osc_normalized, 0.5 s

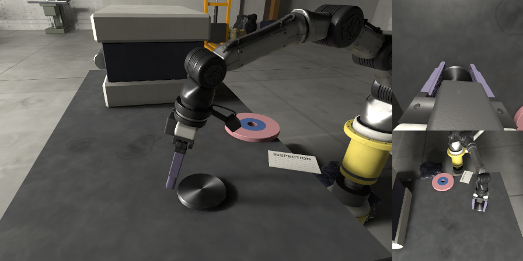R 652 111 900, 23 -8 -97, -34 -94 0, 60. Camera 702 525 1239, -19 -85 -49, -98 21 2

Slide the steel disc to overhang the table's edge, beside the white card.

[-0.013, 0.011, -0.181, 0.000, 0.002, -0.014, -0.50]
